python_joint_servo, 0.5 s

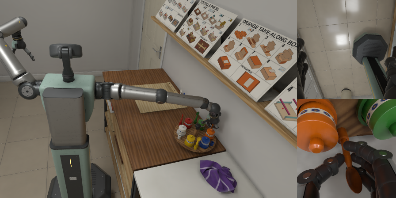R joints 62 111 -124 19 -16 64 40, -46 -1001 112, 28 -36 -89, 93 32 17, 7, tips 0 -12 144, 23 4 145, 0 14 147, -23 5 145. L joints -18 147 21 87 -84 53 -159, 490 412 319, 0 0 -100, 0 -100 0, 126, tips 0 76 145, 23 -74 147, 0 -74 147, -23 -74 147. Torso joints 684. Base. Camera -1092 -252 1104, 80 -18 -58, -14 -98 12
right.servo_j([1.089, 1.929, -2.166, 0.332, -0.286, 1.116, 0.700])
right.gripper.move(0.007)
right.move_thumb(0.000, -0.012, 0.144)
right.move_index(0.023, 0.004, 0.145)
right.move_middle(0.000, 0.014, 0.147)
right.move_ring(-0.023, 0.005, 0.145)
left.servo_j([-0.318, 2.563, 0.369, 1.523, -1.460, 0.928, -2.773])
left.gripper.move(0.126)
left.move_thumb(0.000, 0.076, 0.145)
left.move_index(0.023, -0.074, 0.147)
left.move_middle(0.000, -0.074, 0.147)
left.move_ring(-0.023, -0.074, 0.147)
torso.move(0.684)
base.move(0.000, 0.000, 0.000)

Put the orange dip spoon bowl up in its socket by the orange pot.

right.servo_j([1.121, 1.924, -2.198, 0.331, -0.273, 1.108, 0.707])
right.gripper.move(0.000)
right.move_thumb(0.000, -0.009, 0.143)
right.move_index(0.023, 0.005, 0.144)
right.move_middle(0.000, 0.005, 0.144)
